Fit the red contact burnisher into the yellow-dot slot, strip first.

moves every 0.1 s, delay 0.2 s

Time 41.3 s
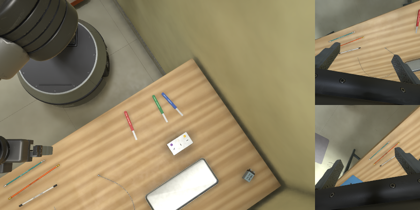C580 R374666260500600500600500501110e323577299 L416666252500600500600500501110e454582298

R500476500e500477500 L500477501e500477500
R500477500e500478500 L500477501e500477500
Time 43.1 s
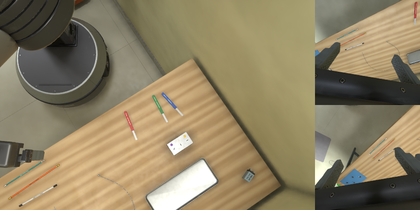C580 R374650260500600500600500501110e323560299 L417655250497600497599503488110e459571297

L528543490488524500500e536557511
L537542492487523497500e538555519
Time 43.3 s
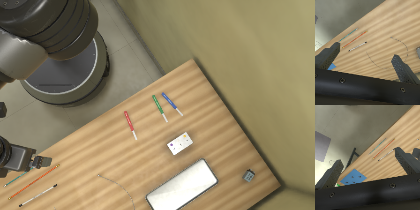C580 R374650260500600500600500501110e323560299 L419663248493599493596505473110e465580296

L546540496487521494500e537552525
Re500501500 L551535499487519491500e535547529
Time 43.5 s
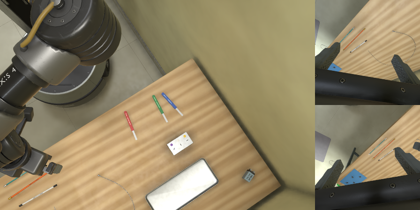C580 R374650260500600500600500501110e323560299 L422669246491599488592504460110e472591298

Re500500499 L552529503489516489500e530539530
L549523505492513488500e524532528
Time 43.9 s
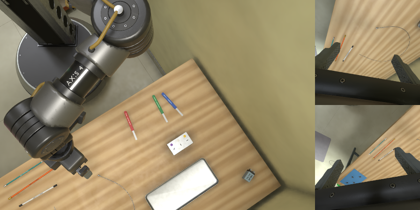C580 R374650260500600500600500501110e323561298 L443686245495596473575485435110e485610309

L517506504498503495500
hold
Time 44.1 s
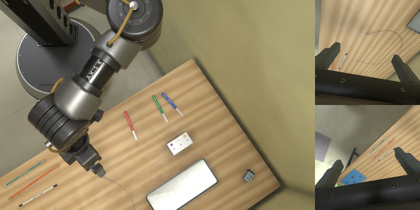C580 R374650260500600500600500501110e323560298 L452689246501595469569477431110e489614313

hold
hold
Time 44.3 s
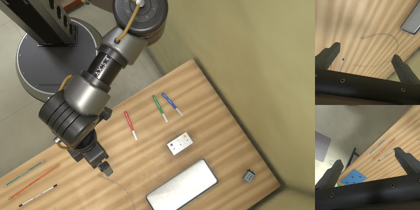C580 R374650260500600500600500501110e323560298 L456691247504594467566473430110e491616316

hold
hold
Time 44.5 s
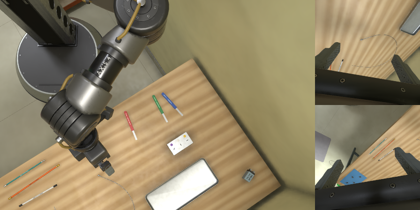C580 R374650260500600500600500501110e323560298 L456691247504594467566473430110e491617316

hold
L498500499500502499500
L494500498499505499500
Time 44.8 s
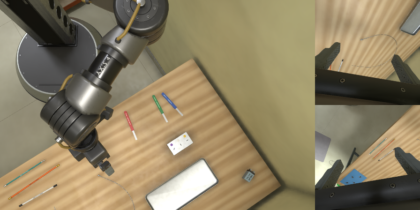C580 R374650260500600500600500501110e323560298 L456691247504594467566473430110e491616316

L489502497498508499500e497508498
L484503497498512498500e497513498
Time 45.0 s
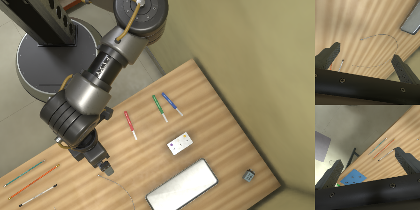C580 R374650260500600500600500501110e323560298 L456691247504594467565472429110e491616316

L480504496497516497500e496517498
L476504494496520497500e495518498
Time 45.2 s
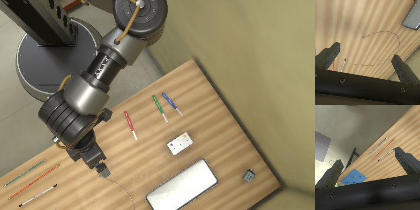C580 R374650260500600500600500501110e323560298 L454691246503594466561471426110e490617316

L473505494495523497500e494522499
L470505494494525496500e493527500
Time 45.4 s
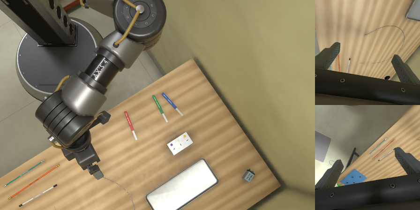C580 R374650260500600500600500501110e323561298 L450692246501593464553469421110e489621315

L469505495493526495500e492530501
L469505495491527494500e491533503
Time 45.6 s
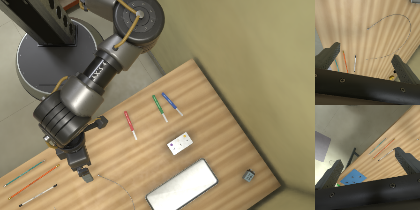C580 R374650260500600500600500501110e323561298 L445693244497592462540466415110e488625315

L472505496490528493500e492535507
L474505497489528492500e491538510
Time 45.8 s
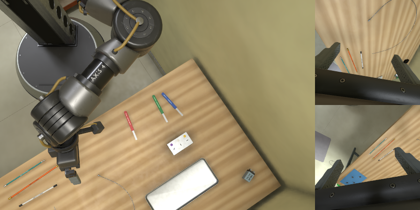C580 R374650260500600500600500501110e323561298 L438694243492590457519459411110e487630315

L479504499488527491500e491540514
L485505501488525489500e490541517
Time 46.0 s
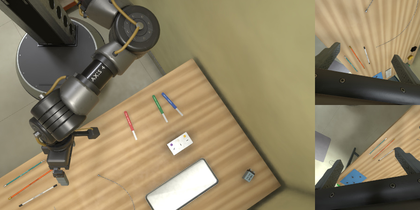C580 R374650260500600500600500501110e323561298 L432695242488588453499453412110e485637316

L492505502487524488500e490542522
L499506504487522486500e490542527
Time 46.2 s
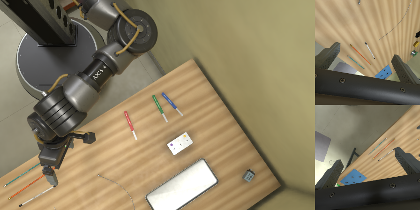C580 R374650260500600500600500501110e323561298 L428696242485585449481447418110e483645318

L508508506488519485500e490541531
L517509509490517483500e490539533
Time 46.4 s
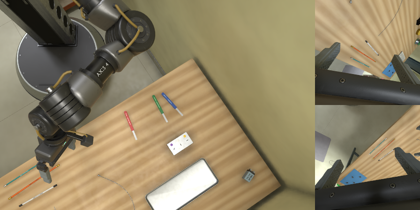C580 R374650260500600500600500501110e323561298 L427697242483582446467443424110e481653322

L524511513491515481500e490536536
L531512516493512480500e491533539
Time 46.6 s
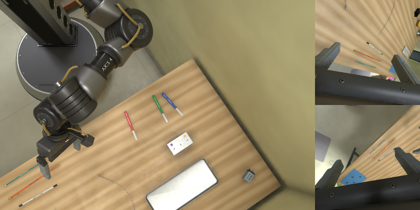C580 R374650260500600500600500501110e323561298 L428698243484579441452442435110e479661328

L537515520495510479500e491530541
L541515524497508479500e491527542
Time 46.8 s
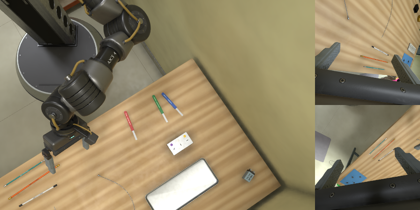C580 R374650260500600500600500501110e323561298 L434701247488577437435446446110e477668334

L543516527500507479500e491523541
L544516530502506480500e491519540
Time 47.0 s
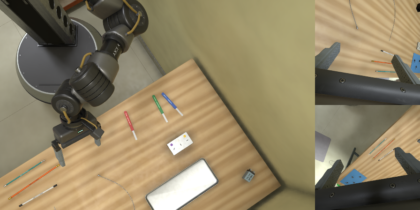C580 R374650260500600500600500501110e323561298 L442704251495576436425454452110e476674342

L544515531503505480500e492515539
L541514532504504482500e493513536
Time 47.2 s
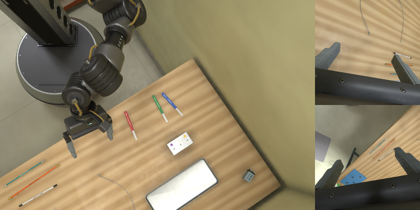C580 R374650260500600500600500501110e323561298 L450707256502577436417465455110e474678350

L537511530505504484500e494510530
L532510528505503486500e495507526
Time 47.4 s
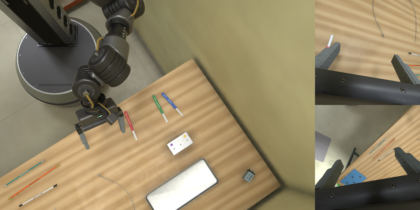C580 R374650260500600500600500501110e323561298 L459710262510577437412477458110e473681358

L526507524505502489500e496505522
L520505519504501492500e497503516
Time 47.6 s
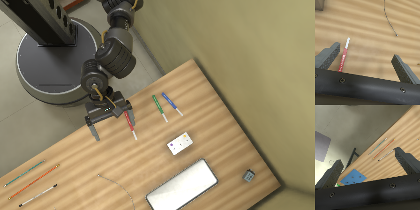C580 R374650260500600500600500501110e323561298 L466712268516578440409488460110e471683364

L514503513503501494500e497502511
L506502507
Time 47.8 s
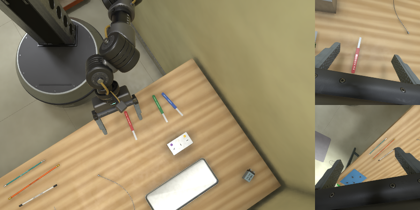C580 R374650260500600500600500501110e323561298 L470713272520578441408494460110e471684369

L502500502
hold
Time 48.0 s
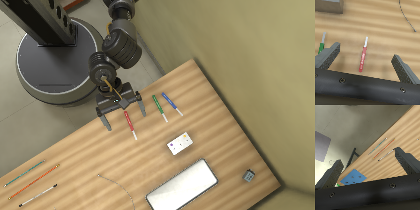C580 R374650260500600500600500501110e323561298 L473714275523579443408499461110e470684372

hold
hold
L500502500500500500460
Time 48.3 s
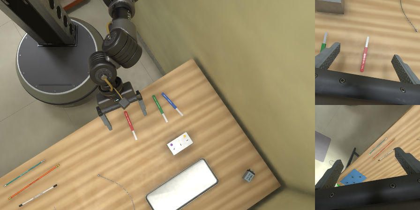C580 R374650260500600500600500501110e323561298 L474714276524579443408500461110e470684372

L500504499500500500460
L500507498500500500460
L500508498500500500460
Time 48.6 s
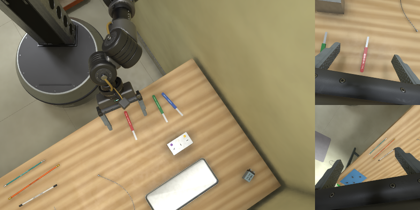C580 R374650260500600500600500501110e323561298 L474714276524579443408500461110e470684372

L500510498500500500460
L500511497500500500460
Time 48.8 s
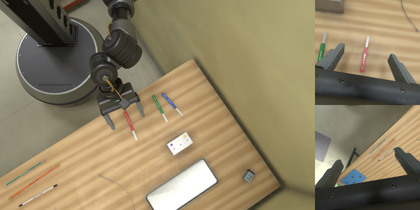C580 R374650260500600500600500501110e323561298 L474715275524579443408500461093e469685373

L500516497500500500469
L501520497e493505512
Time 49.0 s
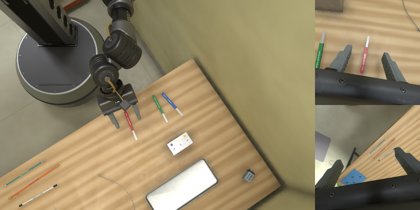C580 R374650260500600500600500501110e323561298 L474717275524579444408500461057e468686374

L501521499
L501518499499500499500
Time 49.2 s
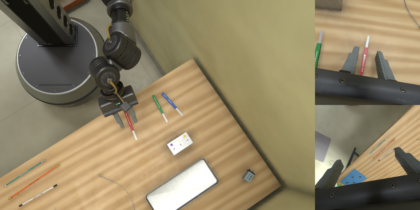C580 R374650260500600500600500501110e323561298 L474719274524579444408500461035e468686375

L500514500
L500512500
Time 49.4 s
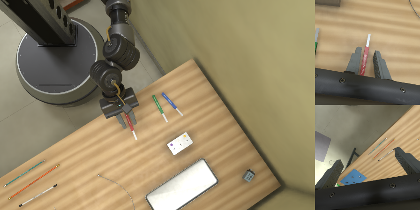C580 R374650260500600500600500501110e323561298 L474725274523579444408500461026e466687377

L500507500
L500505500
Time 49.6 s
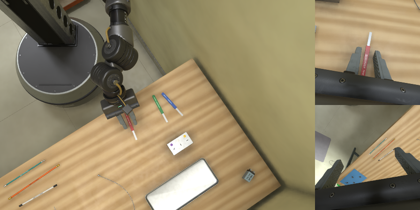C580 R374650260500600500600500501110e323561298 L475728274524579444408500461026e466687379

hold
hold
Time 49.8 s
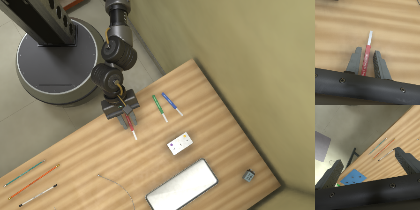C580 R374650260500600500600500501110e323561298 L475730273524579443408500461026e466687380

hold
L500500500500500500474
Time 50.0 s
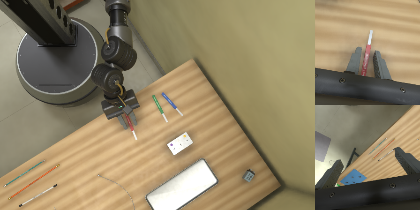C580 R374650260500600500600500501110e323561298 L475730273524579443408500461026e466687380

hold
hold
hold
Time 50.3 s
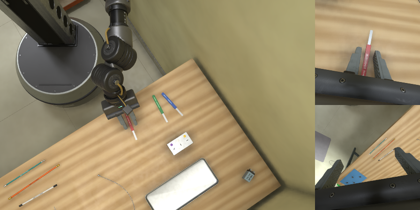C580 R374650260500600500600500501110e323561298 L475730273524579443408500461026e466687380

hold
hold
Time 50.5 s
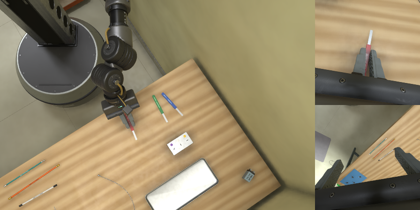C580 R374650260500600500600500501110e323561298 L475730273524579443408500461009e466687380

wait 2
L500495500
L500490500500499501500
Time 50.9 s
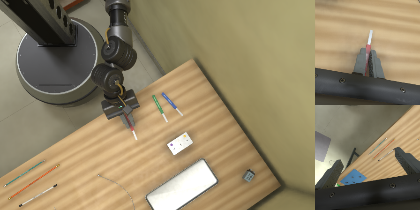C580 R374650260500600500600500501110e323561298 L475730273524579443408500461009e466687380

L503482499498495504500
L506477498496489507500e489508490
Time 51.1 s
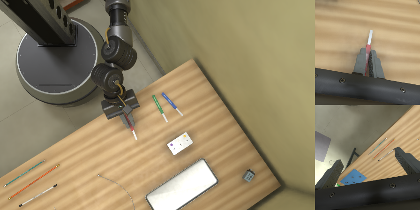C580 R374650260500600500600500501110e323561298 L475729273524579443408500461009e466687380

L513471496492478514500e481512484
L519470495488469520500e474514476
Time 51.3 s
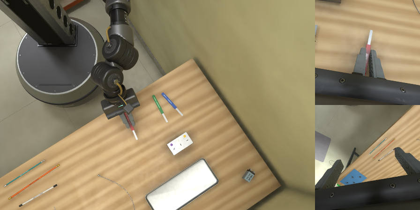C580 R374650260500600500600500501110e323561298 L475726273524578443410497457009e466687379

L524472494485462525500e473514473
L526477493484460527500e473513471
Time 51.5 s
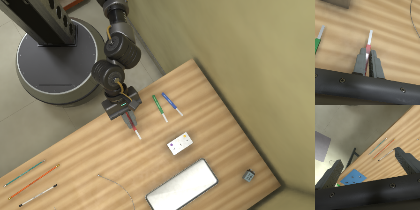C580 R374650260500600500600500501110e323561298 L477721273525578442415489448009e463689377

L526481493483460528500e474510470
L526483493483460528500e474508470
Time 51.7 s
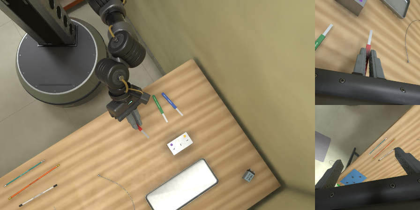C580 R374650260500600500600500501110e323561298 L482716272527576441434470431009e457692372

L526486493482461528500e474507471
L526487493482461528500e474505471
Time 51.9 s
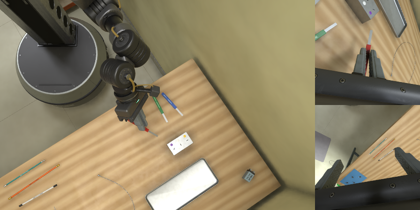C580 R374650260500600500600500501110e323561298 L488711270529574440469448421009e452694366

L526489494482462528500e476503472
L526489494481462528500e478500473
